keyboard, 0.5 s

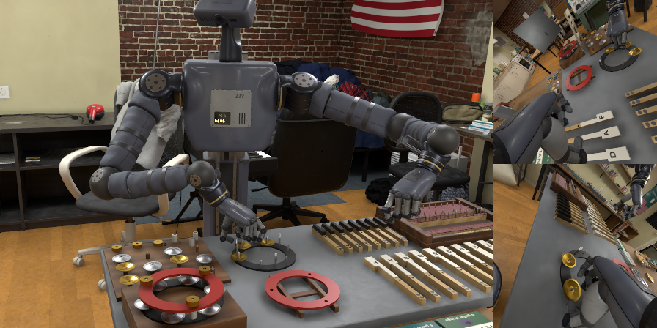R 7 572 1245, 4 100 -2, 99 -4 -13, 30, tips 16 15 107, 16 78 108, 6 43 73, -10 39 63, -22 40 58. L 383 453 1135, 0 100 0, 82 0 57, 31, tips 16 -15 107, 16 -79 108, 6 -44 74, -9 -40 66, -21 -39 59. Base. Camera 584, 1 27 96, 100 -3 0

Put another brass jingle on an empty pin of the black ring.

R> a28 r52 s23 e2 j1 ring 0 1 2 little 0 -1 3 L> x1
